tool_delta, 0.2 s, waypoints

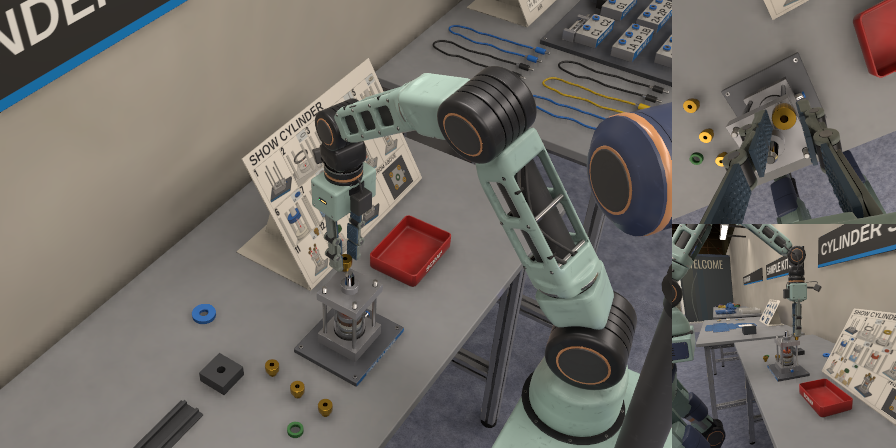R 7 1102 1129, 1 100 0, 72 -1 69, 31. Camera 1289, -1 67 74, 100 1 0

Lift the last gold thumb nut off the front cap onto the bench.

R500500500500500555500
